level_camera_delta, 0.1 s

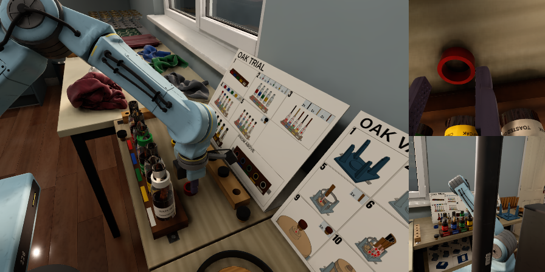R -22 441 377, 0 100 0, 42 0 -91, 47. Base. Camera 477, 1 60 80, 100 -1 0

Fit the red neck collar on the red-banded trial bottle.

R499515501 B500500500
